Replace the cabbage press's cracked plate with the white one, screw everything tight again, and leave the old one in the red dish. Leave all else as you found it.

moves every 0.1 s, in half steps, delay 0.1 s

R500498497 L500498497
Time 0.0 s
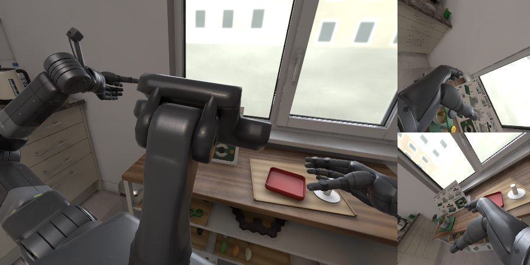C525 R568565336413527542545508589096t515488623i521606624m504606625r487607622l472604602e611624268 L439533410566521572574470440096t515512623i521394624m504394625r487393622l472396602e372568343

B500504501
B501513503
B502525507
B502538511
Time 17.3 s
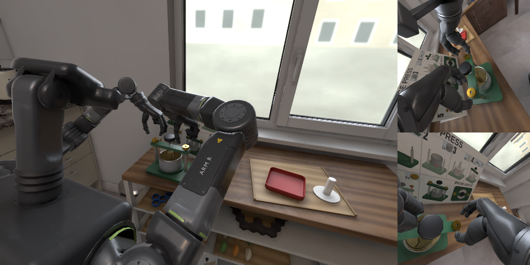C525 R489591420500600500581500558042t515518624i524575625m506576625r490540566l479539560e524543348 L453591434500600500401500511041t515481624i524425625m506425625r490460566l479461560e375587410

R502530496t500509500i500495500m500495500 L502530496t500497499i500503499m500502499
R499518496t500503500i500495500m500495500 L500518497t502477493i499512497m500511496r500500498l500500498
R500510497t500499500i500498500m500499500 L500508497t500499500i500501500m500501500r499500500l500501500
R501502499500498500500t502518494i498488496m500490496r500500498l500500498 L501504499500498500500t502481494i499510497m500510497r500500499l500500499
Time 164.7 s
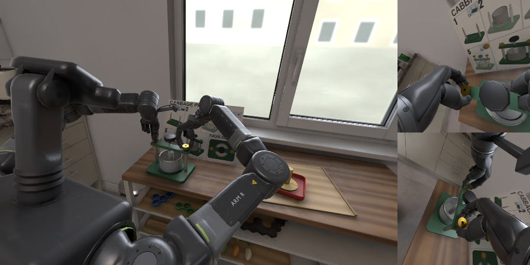C525 R489598420500600500417500556024t515528625i524566625m507567626r490540566l479539559e545574344 L453598434500600500525500403024t515473624i524434626m506434626r490460566l478460559e381553405

R499496499500602500500t502524491r500500497l501500497 L497498497501602499500t503473490i498513495m499514494r500500497
R497496500500604500500t502525491i498489497m500489496r500500497 L497496497501604499500t502475491i498512496m499512495r500500497l501500497
R497496500500604500500i499488496m500488495r500500497l501501498e484448501 L499496499500604500500t502474490i498515495m500514494r500500497e429538497
R500496500500606500500i499489497r500500497l501501498 L499496499500606500500t502473490i498517495m500515494r500500497l500500498
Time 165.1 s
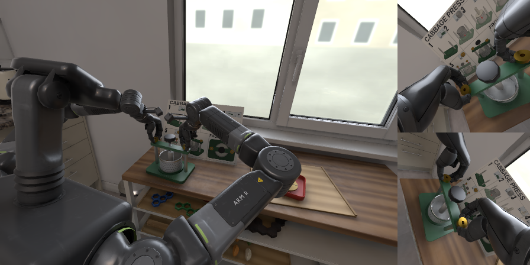C525 R489598419500600500471500596021t515529624i523565625m506566625r490540562l479539556e548568339 L453598434499600500457500410020t516471624i523434625m505436625r490460563l479460557e365559405

R500496500500608500500t502522492i499491497m499490496r500500497l500500498 L499496499499606499500t501474490i498516495m500514494r500500497l500500498
R500496500500608500500t502520493i498492498m499491497l500500498e442458543 L500496497499606499500t501477492i498513496m500512495r500500497l500500498
R500496500500606500500t502518494i498493498m499492497r500501497l500500498 L500496497499604499500t500483495i499510498m500509497r500499497l500499498
R501496499500608500500i499494498l500501498 L500496497499606499500t500487496i499508498m500508497l500499498e533554518
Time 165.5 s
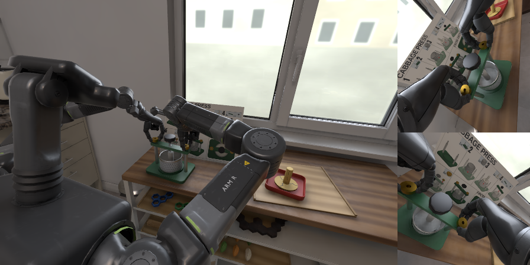C525 R489598420499600500543500590021t515529624i524564625m506566625r490540559l479540553e541558344 L453598434499600500408499462020t516471624i524435625m506436625r490460559l479460554e357567405

R500496497499608499500t502517494m500493497e411462551 L500498497499608499500t499490498i499507499m500506498r500499498l500499498
R500496497499578499500t502517495r499501499l500501499e429460530 L500498497499578499500t499493498i499505498m500505498l500499498
R500494497499536499500t503519494l500501499 L499496496501536499500t499494499i499504499r499499499
Rt504525492i498491498m500489496r499501499 L499496496501508501500t499495499m500504499
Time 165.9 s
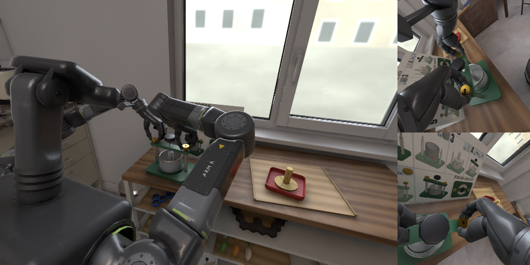C525 R489598420500600501587500549021t514529624i524564624m506566625r490542557l478541552e526551352 L453598434501600499402501522022t515472624i524434625m506435626r490459557l478459552e365574408

Rt504525491i498491497r500502499 Lt500492498i499506499m500506498r500498499
Rt504526491i498489497m499487496 L500498497t501489497i499507498m500507497
R502496496500496500500t502516495i499493498m499492497r500501500 L500498497500496500500t500493499i500504499m500504499r500499500
R502496496500486500500t500503500i500499500m500499500r500499500 L500498497500484500500t500499500i500501500m500501500r500501500
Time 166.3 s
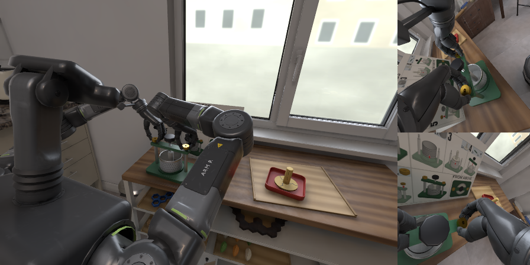C525 R489598420500600500588500548021t515529624i523564625m506565625r490543556l478542551e524550352 L453598434500600500403500523022t515472624i524435626m506435626r490457556l478458551e366574408

R502496496500466500500t500499500i500501500m501501500 L500498497501464501500t500501500i500499500m500499500
R501496499500432500500t499499500i500502500m501502500 L500498497501430501500t500502500i500498500m500498500
R500498497499404501500t499499499m500503499e573520458 L500498497501404501500t501502500i500497500m500498500
R502498496500396500500t499498500i500503500m500503500 L500496497500396500500t501503500i500497500m500498500
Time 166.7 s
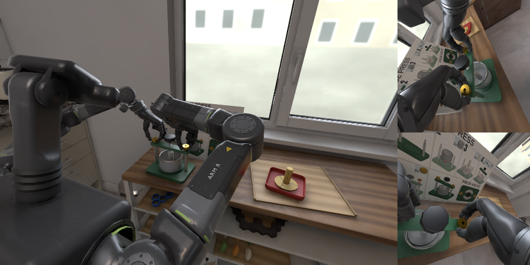C525 R489597420500600500567500574026t515526625i524566625m506567625r490542556l478542551e530551349 L453598434500600500401499488026t514474624i524433626m506433626r490458556l478458551e361573407

R502498496500394500500t499496500i500504500m500504500r500499502l500499502 L502496496501396499500t500504500i499495500m500495499r500501502l500501502
R501500499500394500500t500496500i500504500r500499503l500499503 L503496497501394499500t500503500i500497500m500495499r500501506l500501503
R501500499500392503500r500499507l501497504e548550469 L503498497500392500500m500497500l501503504e538454500
R501498499500392503500r500499506l501499505 L501498499500394500500l501501505
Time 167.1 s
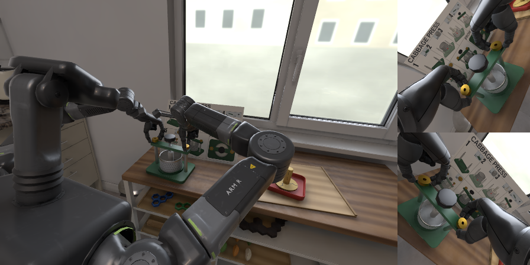C525 R489598420501600499499501600034t514522624i524571625m506572625r490541559l478540553e544558340 L453598434500600500434500425035t514478624i524428626m506427625r490459560l478460554e359566405

R500496497501396501500 L500496497500396500500m500501500r500500502
R499498499501398501500r500500502l500500503 L500498497500398500500r500500502l500500503
R499498499501398501500r500500502e481562539 L500498497500398500500r500500502e592462497
R499500499500414503500r500500502l500500502 L500498497501414501500r500500502l500500502e578454491
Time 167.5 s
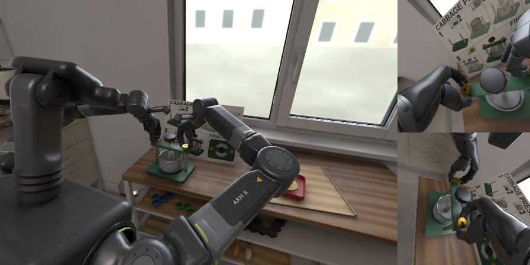C525 R489597420500600500432500574035t514522624i524571625m506572625r490540564l479539558e548568340 L453598434501600500501500400035t514478624i524428626m506428626r490459564l479461558e371559406

R500500497501452501500 L499496496500452503500r500500502
hold
R497496497
L499498499
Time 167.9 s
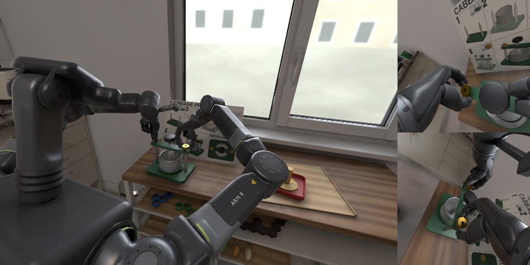C525 R489598420500600501413499550035t514522624i524571625m506572625r490540566l478539560e545574344 L453597434500600500531500405035t514478624i524428626m506428626r490459566l479461560e381553405

Rt501502500i500499500m500498500 Lt501497500i500504500m500503500
R499498499500502500500t501504500i500496500m500496500 L500500500500502500500t501495500i500507500m500506500
R499498499500504500500t500504500m500496500 L500498497500504500500t500495500i500507500
R500498497500506500500t500504500i500496500m500495500 L497498497500506500500t500495500m500505500
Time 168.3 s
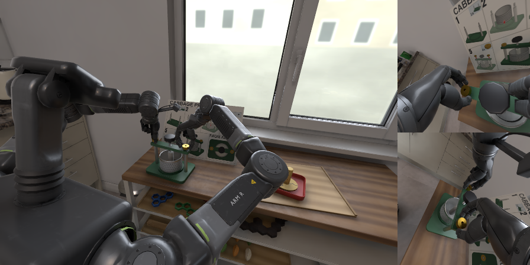C525 R489598420500600500414499551029t515525624i524569625m506569625r490540566l478539560e545574345 L453598434500600500530500405027t515475624i524433626m506432626r490459566l479461560e382553405

R500498497500510500500t500503500i500496500m500496500 L497498497500510500500t500491498i499506498m500504498r500500499l500500499
R499498499499542499500t500501500i500499500m500499500 L499498499500542500500t501482494i498511496m500509496r500500497l501500497
R499498499499578499500t501515496i499493498m500493497r500500499l500500499 L500498497500578500500t501481494e431514501
R497496497500600500500t504531488i498486495m499486494r500500497l501500497 L497496497500600500500t501483495m500509497r500500497l501500497
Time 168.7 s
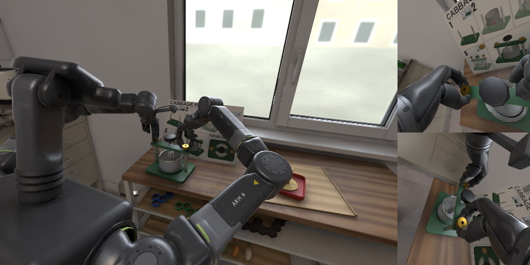C525 R490598420500600499426501567024t515527624i524566625m506566625r490540566l478539560e546573343 L453598434499600500510500401021t515472624i524436625m506435625r490459564l479461558e378554405

R496496496501604501500t506542479i497480492m499481490 L497496497499604499500t501480494i498511497m500510497r500500497
R496496498501604501500t507538482i497481493m499483492r500500497l501501497 L499496499499606499500t502477492i498513496m499512495l500500498
R496494498500604500500t507536483i497480493m499483492r500500497e470448517 L499496499500604497500t502476491i498514496r500500497l500500498e443540498
R496494498500606500500t507532487i498483495m499485494l500500498 L499496499500604497500t501479493i498512497m500511496l500499498
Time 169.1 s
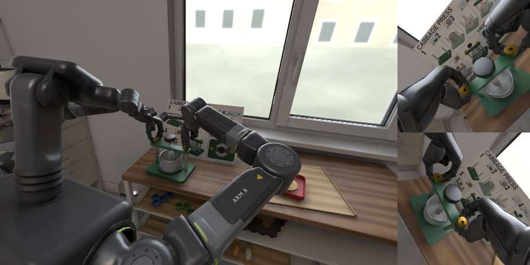C525 R490598419499600500489500599019t513530623i523565625m506564624r490540562l479540556e548565339 L453598434499600500441499419020t516471624i524436625m506435625r490459561l479461555e362560405

R497494500501606499500t506527489i498486495m500488495r500500497l500500498 L499496499500606497500t501480494m500510497r500499497l500499498
R497494500500606497500t505521493i499489497m500491497l500500498e427464554 L499496499500606500500t500483495i499510497m500509497l500499498
R497494500499606499500t504515496i499492498m500494498r500501497l500501498 L499496499500606500500t500486496i499508498m500507498r499499498l500499498e537554520
R497496500499608499500t504511497i499495499m500496499l500501498e409460551 L500498497500608500500t499491497i499506498m501505498r499499498
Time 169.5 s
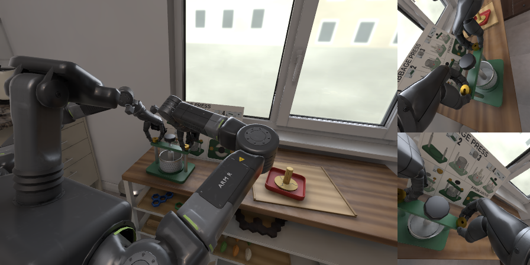C525 R489598419499600500559500581020t514529624i524565625m506564625r490540559l479540553e537556346 L453598434499600500402499479021t516471624i524436626m505435625r491459558l479459552e358568405

R497496500500578500500t503508498i499496499m500498499r500501498l500501498e426462532 L500498497500578497500t499494499i499504499m501503499l500499499
R499494499501536499500t504508498 L500496497501536499500t499495499r500499500
Rt504510498m500496499r499501499l500501499 L500498497500508500500t499491498m500504499
Rt505516496i499493498m500494498 L500496497t499492498r500499500
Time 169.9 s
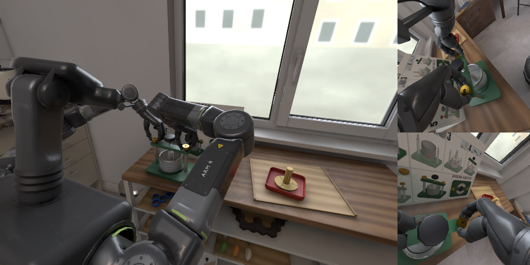C525 R489598419500600501588500548022t514528624i523565625m506564625r490541557l478541551e525550352 L453598434500600500403500523022t515472624i524436626m506434626r490458556l478458551e366575408

Rt505520494i499491497m500492497r499502499
Rt505519494m500493497 Lt499493498m500504498
R500498497500500500500m500492497
Ri499491498
Lm500503499
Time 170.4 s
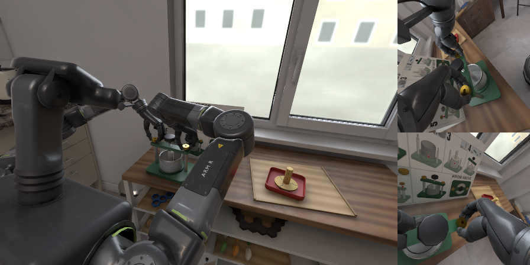C525 R489598419500600501588500548021t514529624i524565625m506564625r489543556l478542551e525550352 L453598434500600500403500523022t515472624i524436626m506434625r490457556l478458551e366575408

hold
Rt504517495m499493497 Li500503499
R500496500499492501500t502508498i499496499m500497499 L499498499500492500500t500497499i500502499m500502499
R499496501497482500500t500499500i500501500m501500500 L499498499500482500500t500501500i499500500m500500499
R499496501497456500500m501501500 L499496499501454501500i500499500m500499500
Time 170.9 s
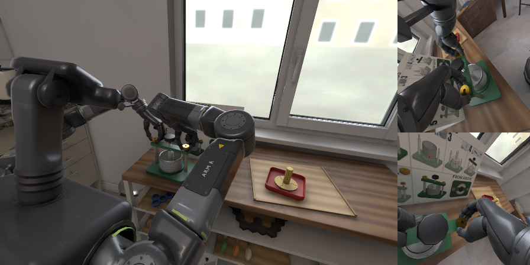C525 R489598419500600501586500551022t515527624i524565625m506563625r489543556l478542551e525550352 L453598434500600500402500520023t515472624i524435625m506433625r490457556l478458551e365575408

R497496500499422501500t500499500i500502500m500502500 L500496500501422501500t500502500i500498500m500499500
R499498499501400501500t500499500i500502500m500502500e577522454 L500496497500400500500t500502500i500498500m500498500
R500498497501392501500t500497500i500503500m500503500 L500498497500394500500t500504500i499498500m500497500
R500498497500394500500t500495500i500505500m500506500r500500503l500500502 L502498496501394499500t500504500i499495500m500496500r500502504l500500502e500454492
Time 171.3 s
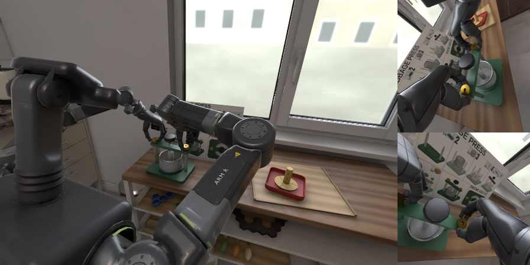C525 R489598420500600500547500588027t515525624i524568626m507567625r489543556l478542551e535552346 L453598434499600500406499466028t515475624i524432626m506431625r490457556l478458551e359571406

R502498496500392500500t500497500m500505500r500497506l501498505 L503498497501392499500i500496500r500501504l500501503
R503498497501392501500i500502500r500499504l501496505e545552472 L503496497501392499500r500503505
R501498499501394501500r500499505l501498504 L501496499500394500500r500501506l501502505
R501498499500398503500r500499505l500500503 L500496497500398500500
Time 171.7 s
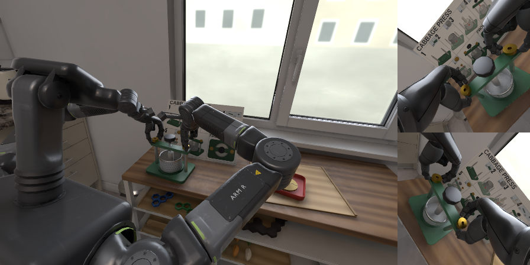C525 R489598420500600500474500597035t515522624i524572626m507572625r490541561l479539556e547561338 L453598434500600500454500411035t515478624i524428626m506428625r490460561l478459554e361563405

R499498499499398501500r500498503l500500503e493562528 L500498497500398500500l500500503e586466499
R499498499500398500500r500500502 L500498497499398501500r500500501l500500502
R497500497501424501500r500500501 L500498497499424501500r500500501e571472495
R499498499501464501500 L499498496499464501500
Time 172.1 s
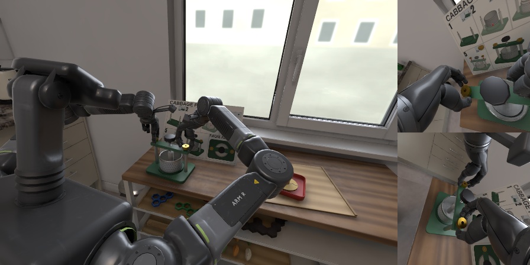C525 R489598420500600500418500557035t515522624i524572626m507572625r490540565l478539559e546572342 L453598434500600500523500403035t515478624i524428626m506428625r490460565l478460559e377556406

hold
hold
R499498499500500500500 L499498499500500500500
hold
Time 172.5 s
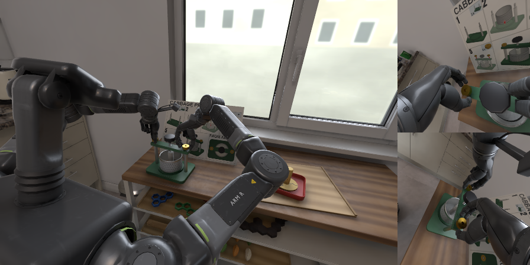C525 R489598419500600500413500550035t515522624i524572626m507572625r490540566l478539559e545574344 L453597434500600500531500405035t515478624i524428626m506428625r490460566l478461559e381553405

hold
R497498497500502500500t500504500i500495500m500496500 L500498497500502500500t500497500i500505500m500504500
R497498497500504500500t500505500i500494500m500495500 L500498497500504500500t500496500i500506500m500505500
R500498497500506500500i500494500m500495500 L499498499500506500500t500496500i500507499m500505500
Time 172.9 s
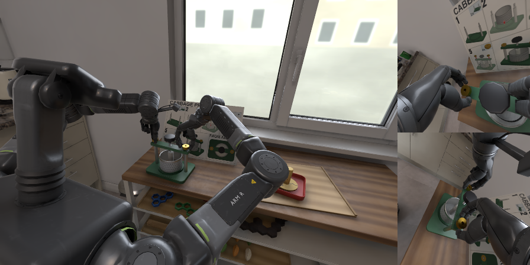C525 R489598420499600500414499551031t515524624i524569626m507570625r490540566l478539559e545574344 L453598434500600500530500405031t515477624i524431626m506430625r490460566l478461559e381553405

R501496499500512500500t500504500i500496500m500495500 L499498499500512500500t500496500m500505500
R499496499499546499500t500504499i499497499m500498499 L499498499500546500500t500496500i500502500m500503500
R499498499500582497500t502517495i498491497m499492497r500501498l501500498 L499498499500582500500t501493498i499504499m500503498e428516501
R500498497501602499500t503527490i498486495m499488494r500500497 L497498497500602500500t503475492i498514496m499511495r500500497l500500498
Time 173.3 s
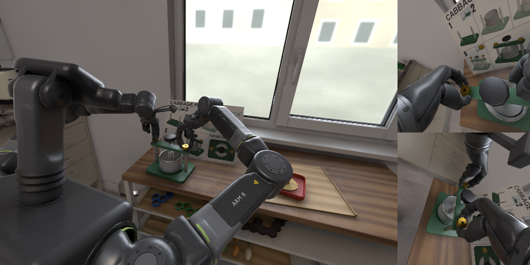C525 R489598420500600499427500568024t515527624i524565625m507566625r490540566l478539559e546573343 L453598434500600500508500400024t515474624i524434626m506435625r490460566l478461559e378554405

R499496499501604501500t503528489i498485495m499487494l501501497 L499496496500602500500t504462483i497521492m499518492
R499496499501604501500t503529489i498484495m500486494r500500497 L499498499500604500500t503466486i497520493m499516493r500500497l501499497
R499496499500604500500t504530487i497483494m500486494r500500497l501501498 L499496499499604499500t502469487r500500497
R499496499500606500500t504527489i497485495m500488495r500500497l500500498 L499496499500606497500t501475490i497516495m501513495r500500497l501499498e462542500
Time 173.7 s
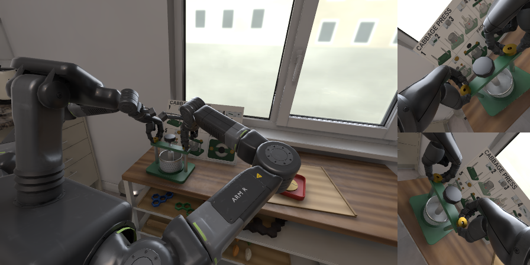C525 R489598419500600500491500600020t514530624i525564625m506565624r490540562l479540556e547564339 L453598434499600500440499420019t516470624i524435625m505436624r490460563l479460556e362561405

R500496500500606500500t504523492i497488496m500490496r500500497l500500498 L499496499500604497500t500480493i498513496m501510496r500500497l500500498
R500496500500606500500t504518494i497490497m500492497l500500498e429460549 L499496499501604499500t499486496i498510497m501507498r500500497l500500498
R500496500500608500500t503516495i497492497m500493498r500501497l500501498 L500498497500606500500t499490497i498508498m500506498l500500498e540554520
R500496497499606499500t503513496i498493498m500495498l500501498e413464550 L500498497500606500500t498494499i498506499m501504499r500499497l500499498
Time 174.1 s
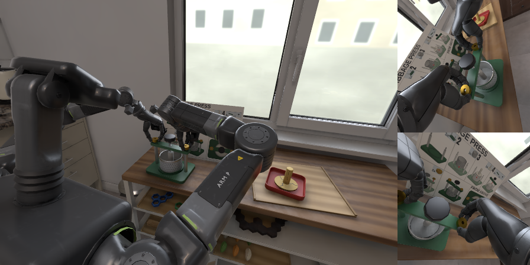C525 R489598420499600500560500580021t514529624i524564625m506565624r490540559l479540553e537556346 L453598434500600501402500481021t516471624i524435626m506435625r490460559l479460554e358569406

R500496497499574499500t503513497m500495499e432472533 L500498497499576499500t498496499i499505499m501503499l500499498
R500496497500534500500t503514496m500495498r500501499l500501499 L500496497500534500500r500499499
Rt503518494i498491497m500493497 Lt499496499m500502499r500498500
Rt503513496i498493498m500495498r500501499 Lt499495499i499506498m500503499l500500501
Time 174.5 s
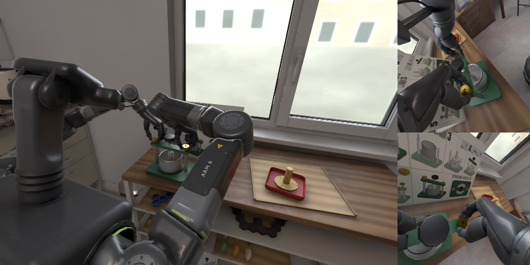C525 R489598420500600501588500547022t514528624i524564625m506565625r490541557l478542551e525550352 L453598434500600500403500524022t514472624i524435626m506435625r490459557l478458552e366576409

Rt503515496i498492498r500501499 Lt500493498i499507498m500504499
Rt503517495i498491497m500493497 Lt500491498r499500499l501500500
Rt503518495 Lt500490497i498508498m500505498l500500499
R499494496 Lt500489498m500506498
Rr499501500 Lt500493498i498506498m500504498r500499499
Li498507498
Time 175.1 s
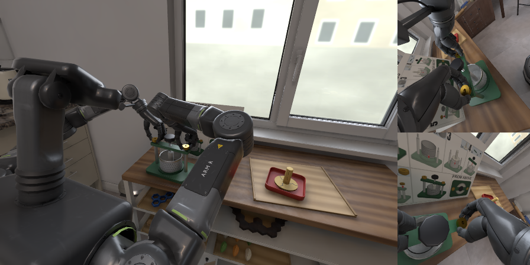C525 R489598420500600500588500547021t515529624i524565625m506565625r490542556l478542551e525550352 L453598434500600500403500523022t514472624i524435626m506435625r490458556l478458551e366575409

Lt500494498i499506498
Lt500491498i499508498
Lt501486496i498510497m500507498
R500494497500494500500t502509498i499494499m500496499 L500496497500496500500t500492498i499506499m500504499
R500494497500484500500t500501500i500499500m500499500 L500496497500484500500t500499500i499500500m500501500
R500494497500462500500t500499500i500501500m500501500 L500498497500460500500t500501500i500499500m500499500
R500496497500428500500t499499500i500501500m500501500e552506465 L499498499500428500500t500502500i500498500m500498500
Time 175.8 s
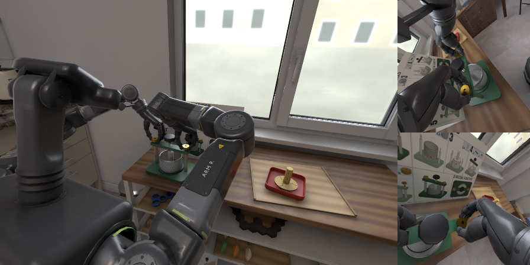C525 R489598419500600500586500552023t515528624i524566626m506566625r489543556l478542551e526550352 L453598434500600500402500519022t514472624i524435626m506435625r490457556l478458551e365575408

R500498497500402500500t499498500i500502500m500502500 L499498496500404500500t501502500i500498500m500498500
R502498496500394500500t500498500i500503500m500502500 L502496496500396500500t500503500i500498500m500497500
R503500497501396501500t500497499i500504499m500504499e568542456 L503498497500396500500t500504500i499495499m500496499r500501502l500500501
R501502499501392501500 L501498499500392500500t500503500m500496499r500502506l500500503
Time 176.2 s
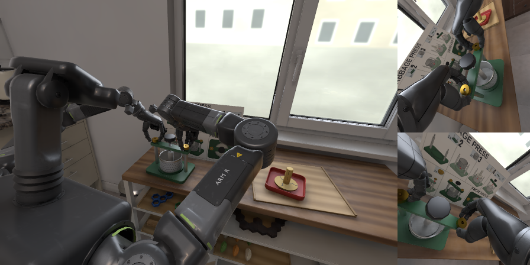C525 R489597419500600500542500591028t515526624i524568626m506569625r489543556l478542551e538553344 L453598434500600500408500461028t514475624i524432626m506431626r490457556l478458551e358571406

R501500499501392501500t500498500i500502500r500499502l500500501 L502496496500392500500t501502500i500498500m500497500r500501504l501502505
R503500497500394500500t500498501m500500501r500498503l501498503 L502496496501392499500m500499500r500503504l501501503e564456504
R501498499501398501500m500500501r501497504l501497504 L501498499501398501500r500502504l501502503
R499498499500398503500r500499506l500499504 L500498497501398501500l501501503
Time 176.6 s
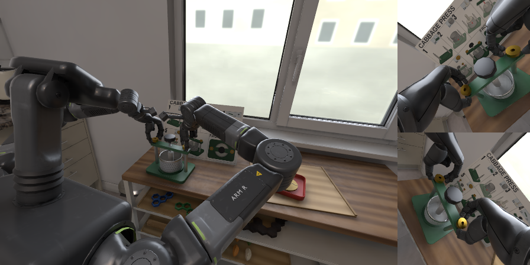C525 R489597419501600500469500595034t515523624i524571625m506572625r490542558l478541552e548563338 L453598434500600500459500409035t515478624i524428626m506428625r490459561l478460556e364562406

R499498499500398503500l500500503e480560540 L500498497499398501500e592462497
R499500499501418501500r500500504l500500503 L500496497500418500500r500500502l500500502e574454489
R499500499501456501500 L500496497501456501500r500499501
Rr500500502l501500502 Lr500499501
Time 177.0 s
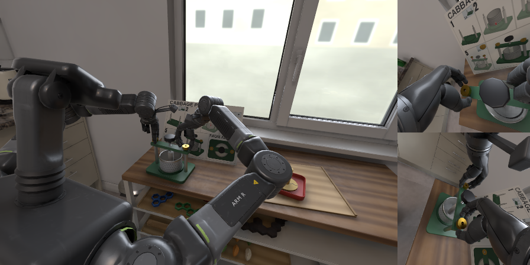C525 R489598419499600500416499555034t515522624i524571625m506572625r490541564l478540557e545574344 L453598434501600500525500403035t515478624i524428626m506428625r490461565l479461559e380554405

L496498496499498501500
Rr500500501l501500501
hold
R500498497
